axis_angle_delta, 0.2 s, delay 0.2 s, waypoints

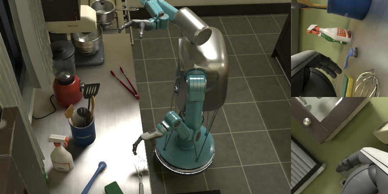R 431 63 435, 38 93 0, 92 -38 4, 96, tips 15 -12 123, 21 106 124, 4 106 125. L 336 568 91, 17 61 -77, -95 -10 -29, 75, tips 15 -2 125, 21 -92 126, 4 -92 125. Camera 371 1500 1592, -2 -65 -76, -100 -2 4

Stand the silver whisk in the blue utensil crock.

right position: 0.0 0.0 0.0
left position: 1.0 2.0 -5.0; rotation: -0.99 -0.12 -0.06 0.2; gripper: 5.5; thumb: 0.0 -0.4 -0.1; index: 0.0 0.2 0.0; middle: 0.0 0.3 0.0
